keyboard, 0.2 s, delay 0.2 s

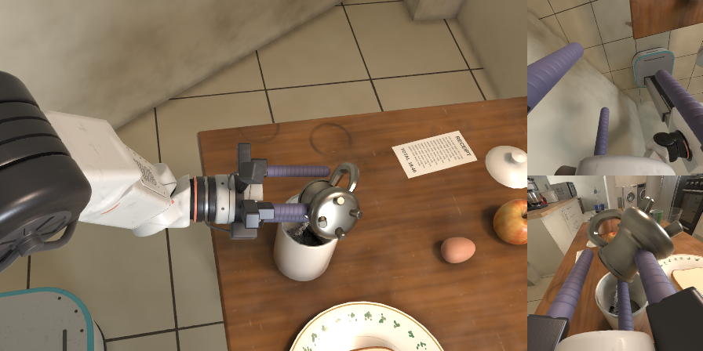R 126 676 397, 99 9 9, 12 -63 -77, 63. L -61 398 758, 0 100 0, 18 0 -98, 116. Camera 861, 5 84 54, 100 -6 0

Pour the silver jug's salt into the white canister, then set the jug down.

R> w2 k4 l2 x39
